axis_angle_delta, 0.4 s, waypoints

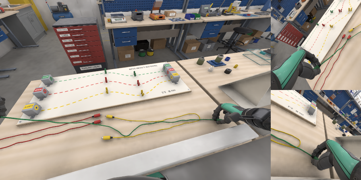R 350 -400 15, 0 1 -100, 100 -7 0, 8, tips 15 33 125, 23 54 125, 6 58 125, -9 40 60, -20 39 55. L 272 441 189, -15 3 -99, -98 15 16, 8, tips 16 -35 125, 24 -57 125, 7 -58 125, -10 -43 56, -22 -41 51. Base. Head 0 42. Camera 114 1 471, 69 0 -73, 0 -100 0

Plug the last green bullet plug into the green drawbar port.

right position: 0.6 -0.1 4.1; rotation: -0.03 -0.73 0.68 1.3; gripper: 0.0; thumb: 0.3 2.5 -0.9; index: -0.2 -1.0 -0.4; middle: 0.0 -1.1 -0.5; ring: -0.1 0.1 -0.4; little: 0.0 0.1 -0.3
left position: 0.1 -0.2 0.5; rotation: 0.08 -1.00 0.05 0.5; gripper: 0.0; thumb: 0.1 -2.2 -0.8; index: -0.2 0.7 -0.3; middle: -0.2 1.4 -0.7; ring: 0.0 0.0 0.0; little: 0.1 0.0 0.0
base: 0.0 0.0 0.0
